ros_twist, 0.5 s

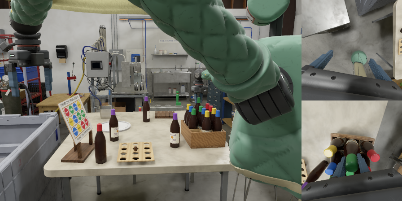R 562 -906 270, 1 0 -100, -62 -78 -1, 33. L 726 416 546, 0 0 -100, 0 -100 0, 110. Base. Camera 54 937 667, 44 -88 -20, -90 -45 -1

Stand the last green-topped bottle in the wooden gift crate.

right_twist: {linear: {x: 0.001, y: 0.000, z: -0.100}, angular: {x: 0.00, y: 0.00, z: 0.00}}
right_gripper: {position: 0.023}
left_twist: {linear: {x: 0.001, y: -0.001, z: 0.000}, angular: {x: 0.00, y: 0.00, z: 0.00}}
left_gripper: {position: 0.110}
cmd_vel: {linear: {x: 0.000, y: 0.000}, angular: {z: 0.000}}
